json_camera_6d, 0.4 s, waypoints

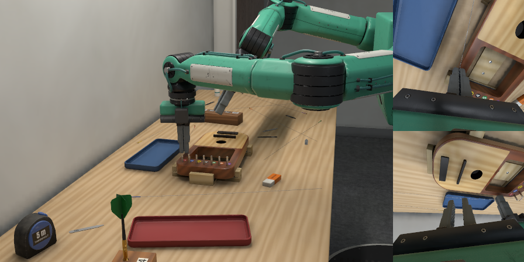R 65 -63 1357, -47 86 20, 12 28 -95, 16. L -32 43 1240, 3 96 29, 100 -1 -7, 1. Base. Camera 462, -2 -96 -29
{"right": {"position": [0.065, -0.063, 1.357], "rotation": [0.875, 0.422, 0.239, 0.123, 0.284, -0.951], "gripper": 0.016}, "left": {"position": [-0.032, 0.043, 1.240], "rotation": [0.060, -0.289, 0.955, 0.998, -0.008, -0.065], "gripper": 0.001}, "base": [0.000, 0.000, 0.000]}

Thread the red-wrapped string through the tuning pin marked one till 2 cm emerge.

{"right": {"position": [0.065, -0.063, 1.357], "rotation": [0.875, 0.421, 0.239, 0.123, 0.284, -0.951], "gripper": 0.016}, "left": {"position": [-0.033, 0.049, 1.234], "rotation": [0.060, -0.289, 0.955, 0.998, -0.008, -0.065], "gripper": 0.000}, "base": [0.000, -0.001, 0.000]}
